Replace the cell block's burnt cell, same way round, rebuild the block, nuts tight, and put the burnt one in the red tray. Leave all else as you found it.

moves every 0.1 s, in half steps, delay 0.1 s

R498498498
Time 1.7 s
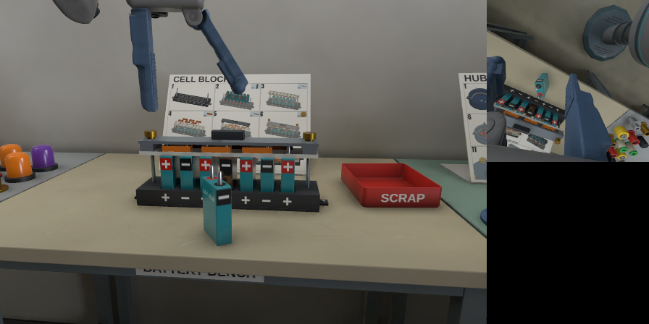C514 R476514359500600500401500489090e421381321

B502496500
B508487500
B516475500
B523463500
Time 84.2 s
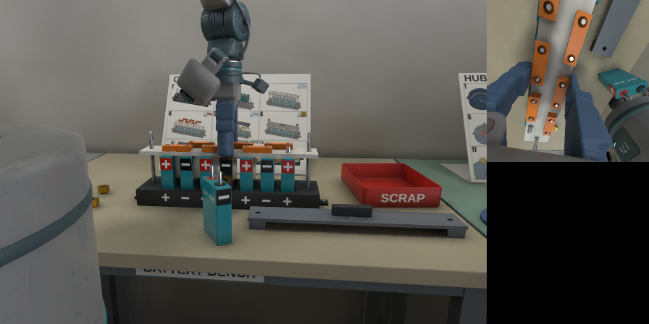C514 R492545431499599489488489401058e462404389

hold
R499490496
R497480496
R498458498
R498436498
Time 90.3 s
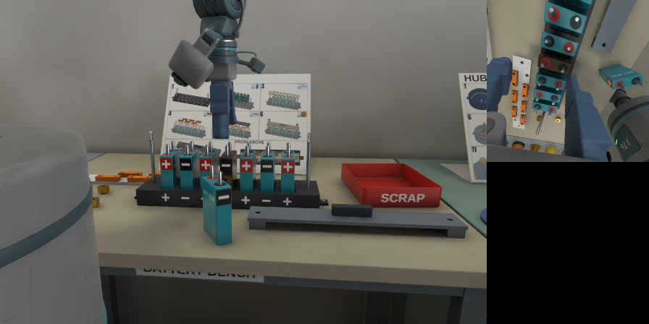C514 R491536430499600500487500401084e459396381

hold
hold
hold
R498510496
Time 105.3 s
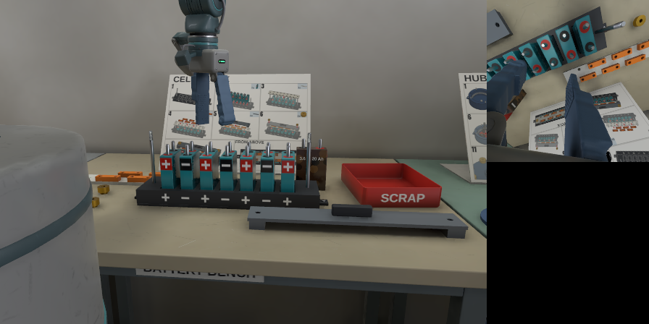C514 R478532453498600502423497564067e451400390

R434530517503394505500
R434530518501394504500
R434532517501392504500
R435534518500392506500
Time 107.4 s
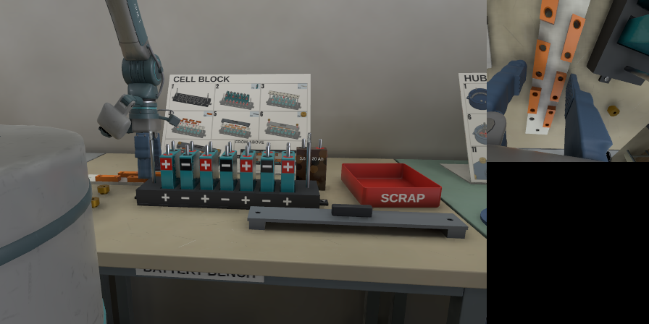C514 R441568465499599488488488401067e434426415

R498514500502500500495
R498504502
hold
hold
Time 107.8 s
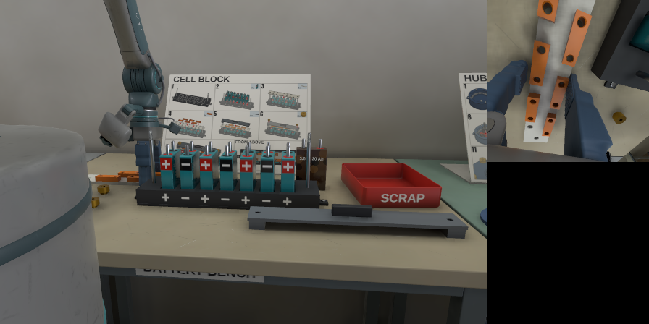C514 R441572465499599489488489401062e434429417

R498498498498500500489
hold
R499500496
hold
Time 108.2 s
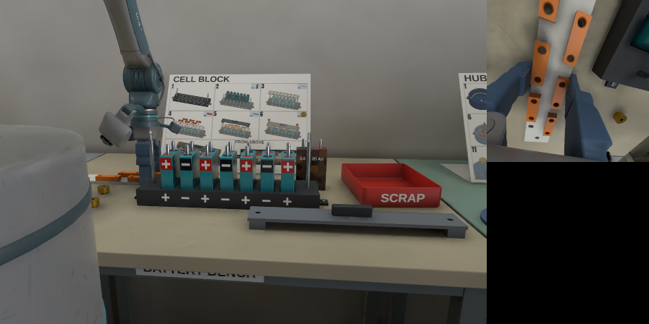C514 R441571465499599489488489401058e434429417

hold
hold
R499490496
R499480496
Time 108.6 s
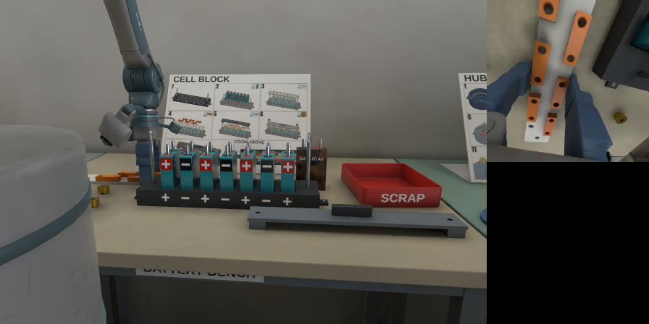C514 R441571465499599489488489401058e434429417

R500458498500500500500
R501438496
R507420492
R514416487
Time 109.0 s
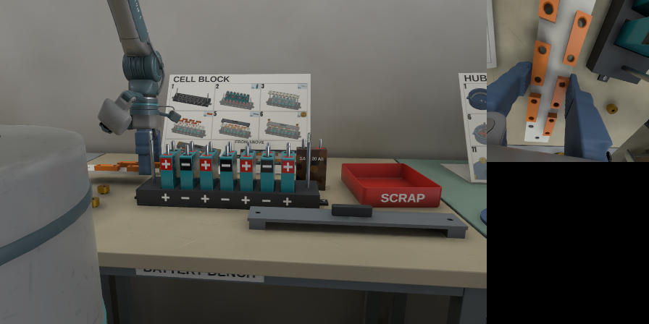C514 R442563465499599489488488401058e434424414

R519416484
R526422480
R535428474
R542434469
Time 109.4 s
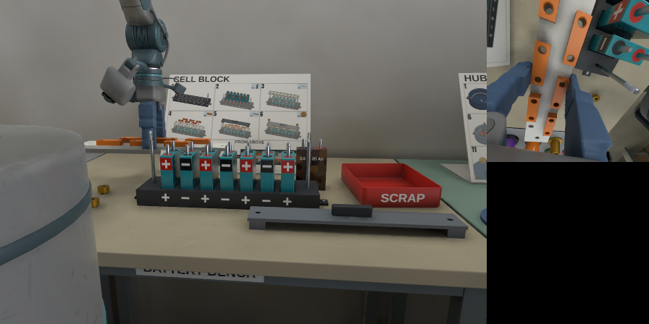C514 R447546461499599489488489401058e436412406

R548442465
R553450462
R558460457
R560466457
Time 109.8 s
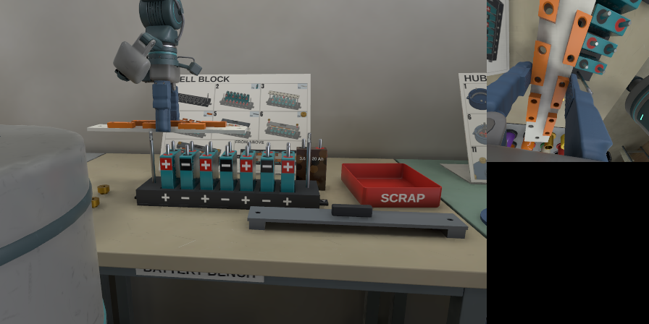C514 R458535454498599489488489401058e440403397

R562474454
R564478454
R566482453
R566482453
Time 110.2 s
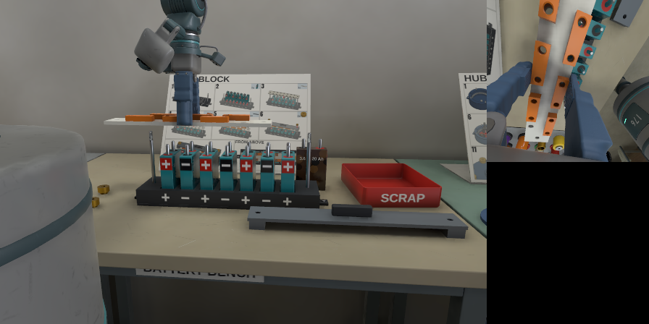C514 R472531444498599489488489401058e447398390

R564486454
R564486454
R558492457
R549498463
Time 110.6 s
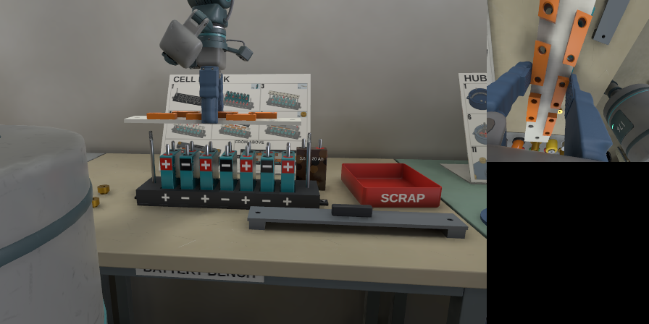C514 R486529435498599489488489401058e453396384

R531504475
R516506486
R505502495
hold
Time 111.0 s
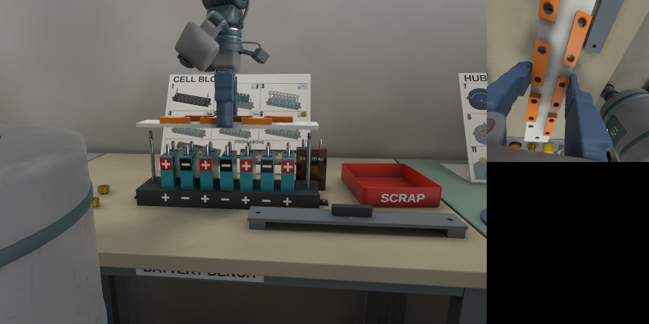C514 R492531430499599488488488401058e457396382

hold
R497496497502500500500
hold
hold
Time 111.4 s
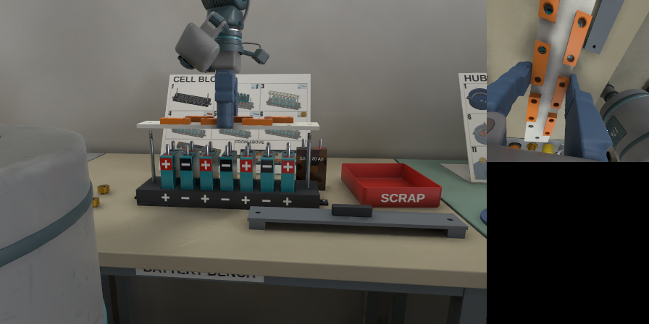C514 R492531430499599488488488401058e458396382

R500496500
R500498502
R500506502
R498514498
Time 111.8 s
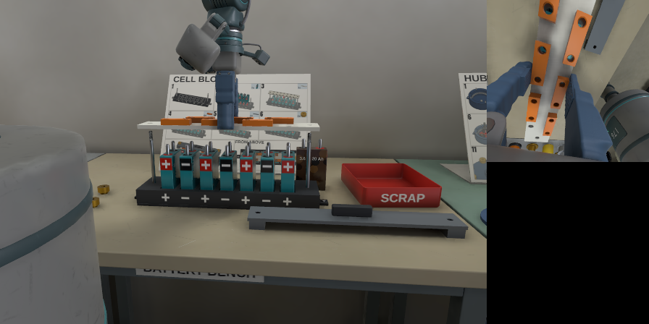C514 R493531431499599488488488401058e458397382

R498522498
R498526498
R500526498
R500524498502500500500
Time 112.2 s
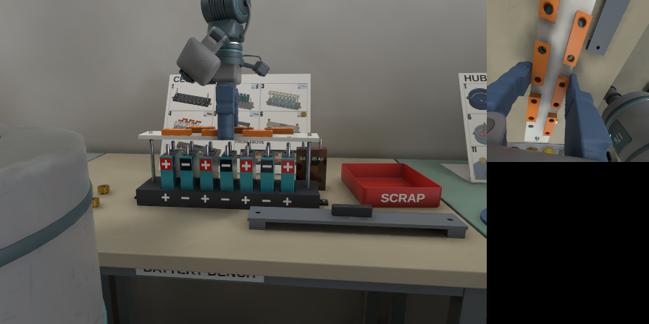C514 R493537431499599488488488401058e459400385

R498522498
R498520498502500502504
R500516498
R500512498
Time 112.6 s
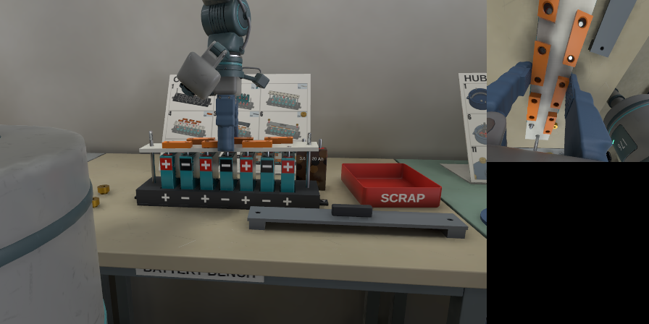C514 R493543431499599489488489401058e461403388

R498506498
R498498498500500498500
R500496498
hold
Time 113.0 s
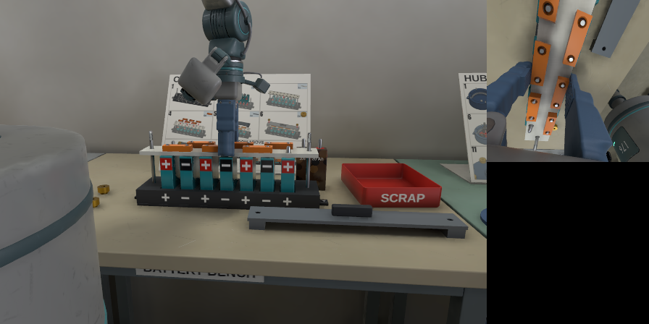C514 R493545431498599489488489401058e462404389

hold
hold
R498498498500500498510
R498498498500500498509
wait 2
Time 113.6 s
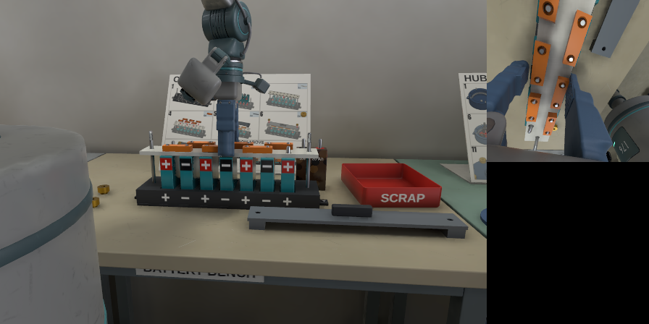C514 R493545431499599489488489401068e462404389

R499498496
R499498494
R499490494
R499474496
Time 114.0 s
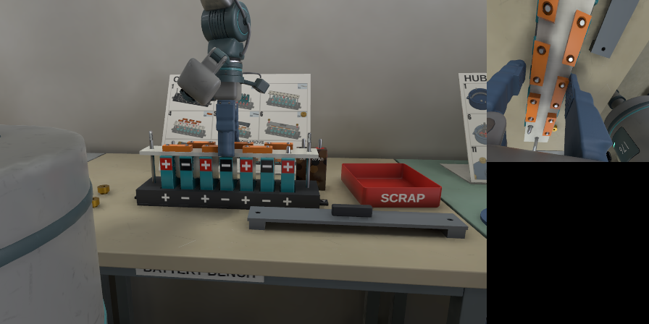C514 R493545430499599489488489401067e462404389

R510462490
R530460479502500500500
R559470467504500499462
R582486453504500501500
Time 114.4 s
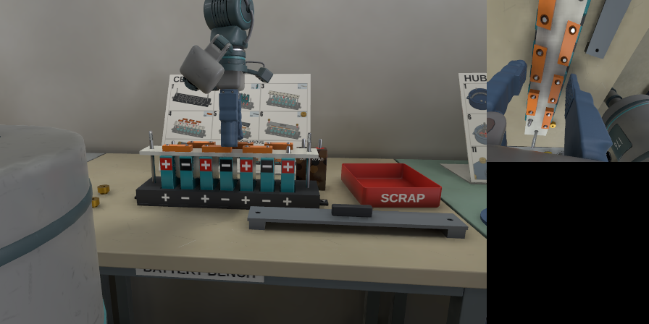C514 R496539428499599489488489401067e462400385

R597500446506500501500
R601510444506500499500
R600516444506500497500
R600520445506500497500
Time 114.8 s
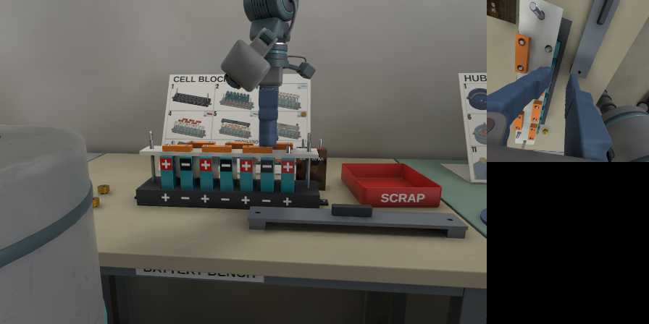C514 R516538418498600494488493401029e472401377

R598526444506500497500
R597534445506500497500
R588546451
R575558458504500497500
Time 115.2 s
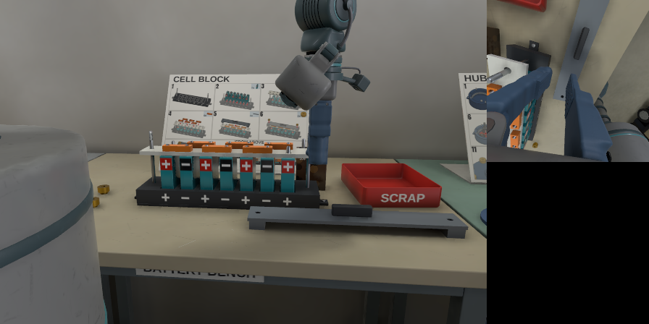C514 R537544406499600498488498401029e486408371

R553558471
R526546485
R505526495
R498510498
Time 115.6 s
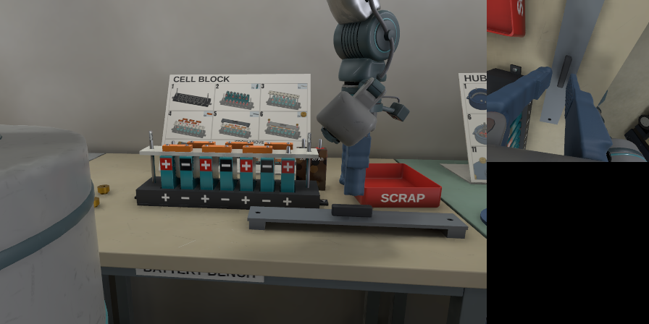C514 R549556400499600500488499401029e496418369

R498500498502500498500
hold
hold
R500506498
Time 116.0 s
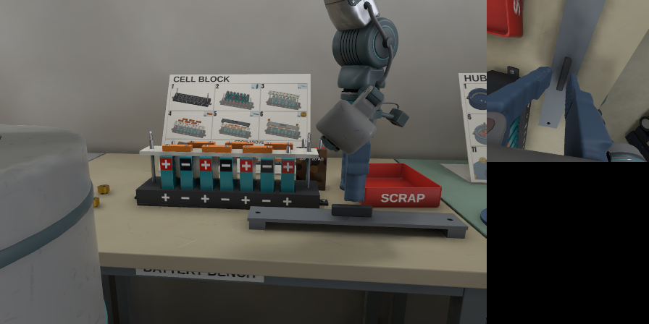C514 R549558400500600500488500401029e496419369

R500516498
R500526498
R498530498
R498526500
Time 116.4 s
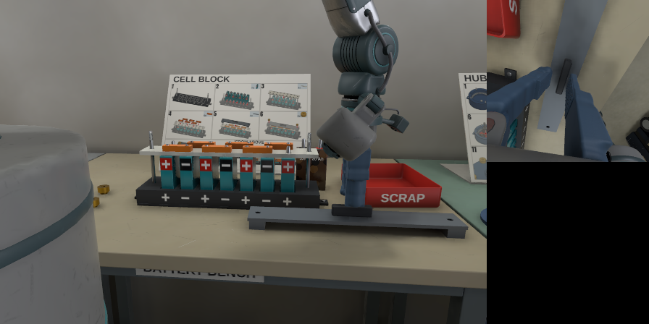C514 R549561400500600500488500401029e498421370

R498514502
R498506502
hold
hold
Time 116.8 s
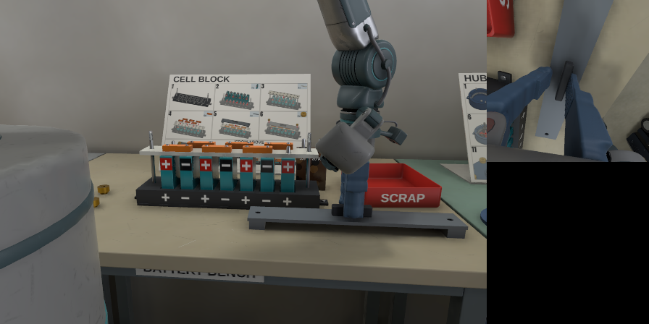C514 R549566400500600500488500401029e499424371

R500496498500500500472
hold
hold
hold
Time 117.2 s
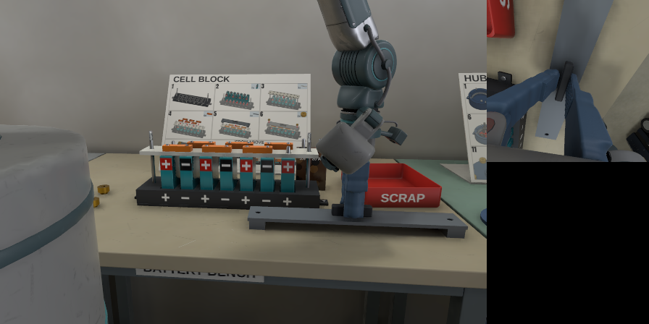C514 R549566400500600500488500401014e499424371

hold
hold
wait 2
R498478498
R496456498
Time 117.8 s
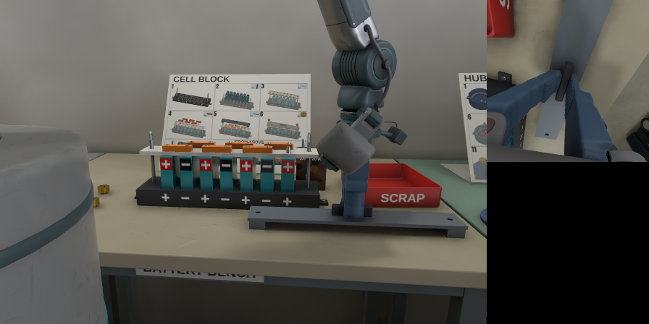C514 R549566400500600500488500401013e499424371

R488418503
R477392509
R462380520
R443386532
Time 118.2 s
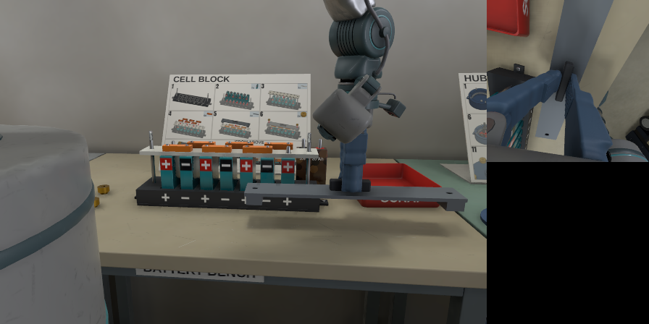C514 R547551401501600500488500401013e493414369

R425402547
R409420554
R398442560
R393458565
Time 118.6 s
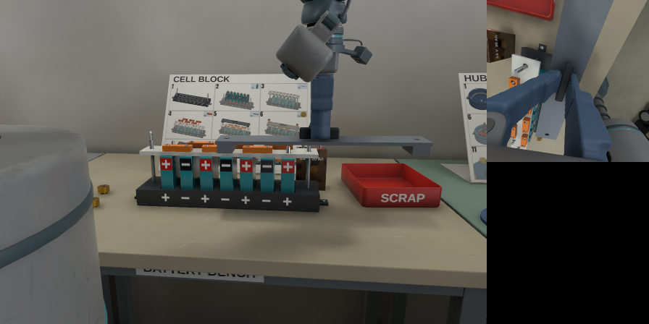C514 R533530411501600500488500401013e477399369

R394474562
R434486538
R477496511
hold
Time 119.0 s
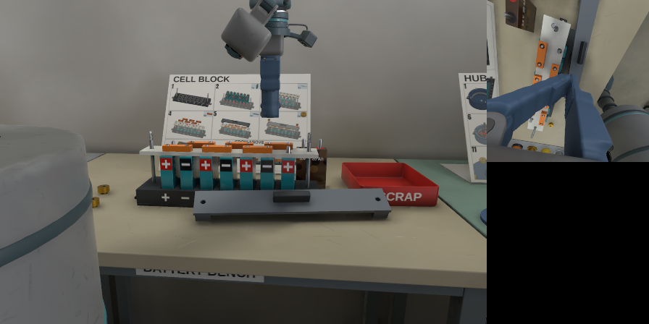C514 R514524423501600500488500401000e465394372

R500496498500500500500
R496496498500502498528
R496498496498512500500
R501504492496526500500
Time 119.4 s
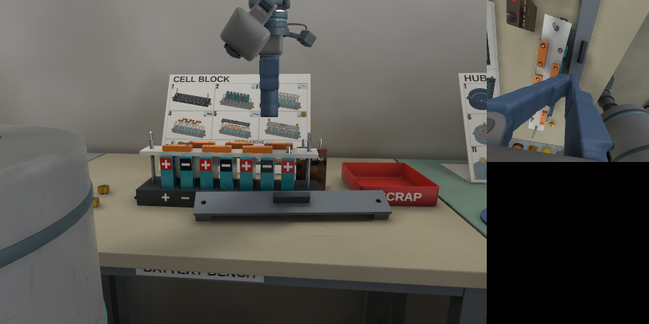C514 R514524423501600500487500401000e465394372

R506510485494552503500
R507514478491578504500
R508516476488594507500
R506518475487602510500
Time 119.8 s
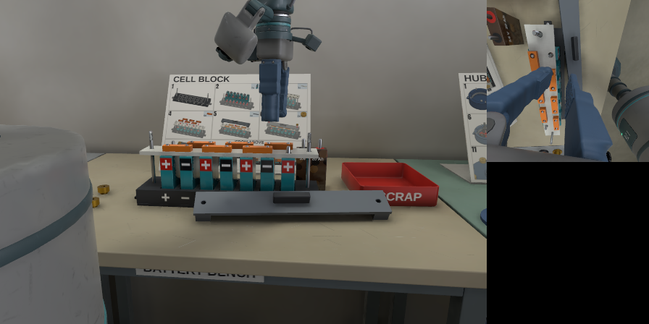C514 R515526421498600495452495412028e468396374

R505518476491604511500
R507518476494604513500
R507518477498604514500
R508518479499604516500
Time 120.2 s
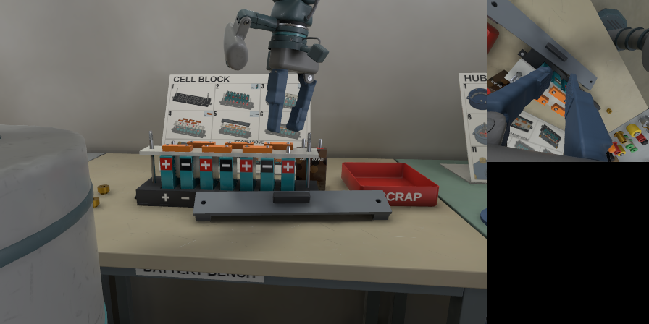C514 R517531416485599494406484470028e475400373

R507518482503604516500
R508518483506604513500
R509518482508604512500
R512518483512604511500
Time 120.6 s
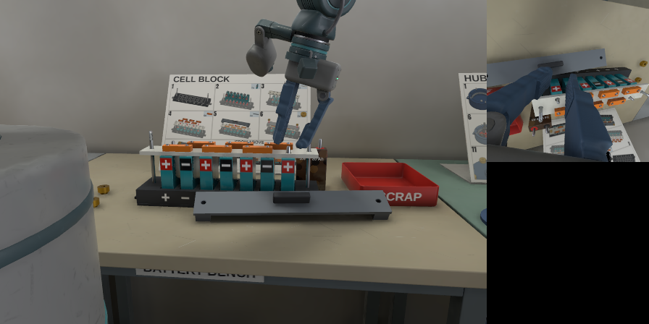C514 R519536412475596511415473545028e482402368

R515526487514604508500
R517534493513600506500
R514548501512584503500
R512560512510564500500
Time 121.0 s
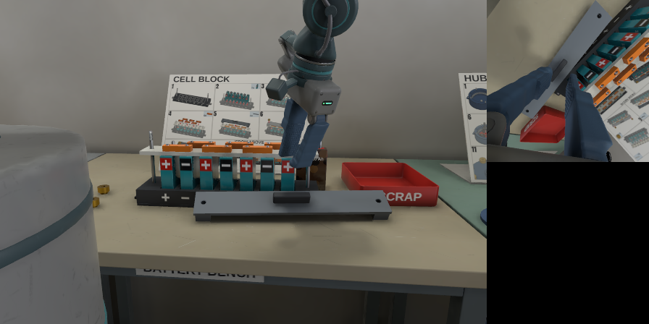C514 R522542409487593535471462588028e485401361

R506558515506538499500
R502544514
R497522509
R497506503
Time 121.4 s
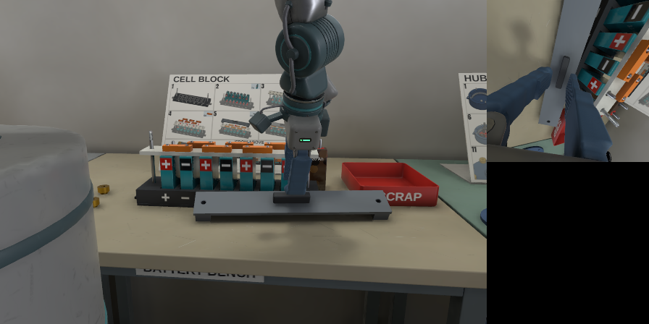C514 R524554412498591542501459591028e490408365

hold
hold
R498506501
R496516501501502497500
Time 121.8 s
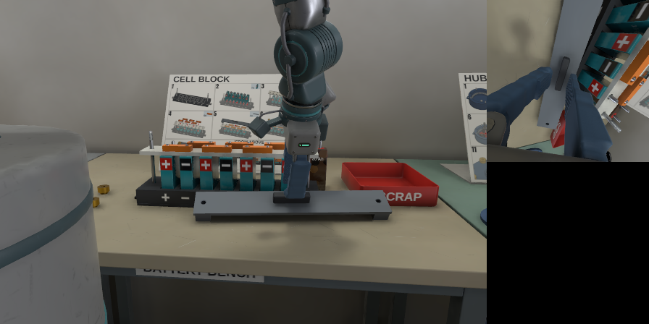C514 R524555413499591542500458591028e490409366

R497524505
R499526509
R499522509
R497516503
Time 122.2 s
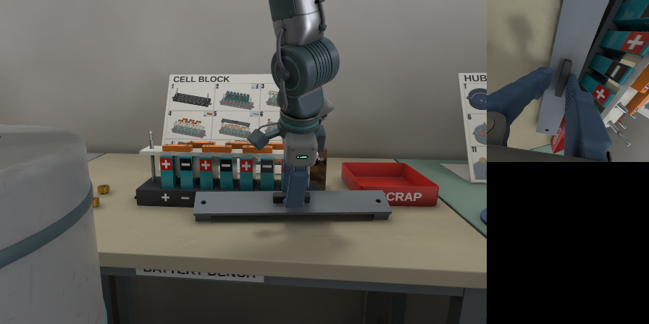C514 R524561415500591542500458591028e492413368

hold
hold
hold
R497498497500500500472
hold
